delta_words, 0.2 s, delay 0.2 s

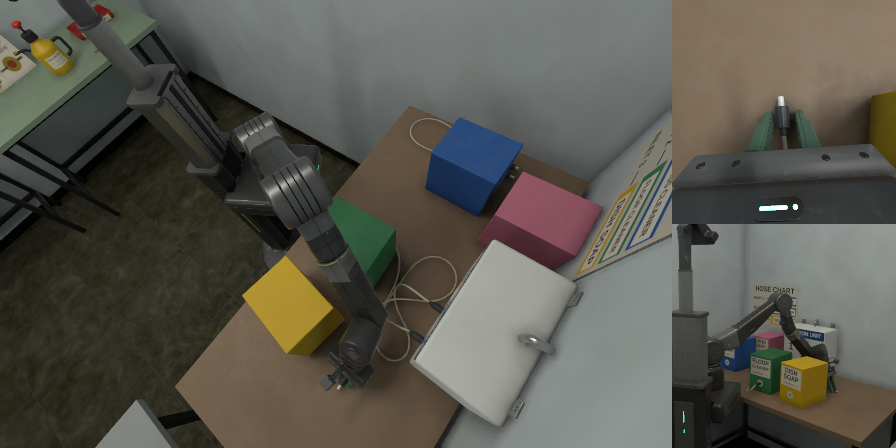R -134 931 -30, -29 89 -35, -78 0 63, 29. Base. Camera 946, -15 90 41, 99 17 0

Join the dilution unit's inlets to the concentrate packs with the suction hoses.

R left 1 up 6 near 2 tipaway 0 close 28 B500500500
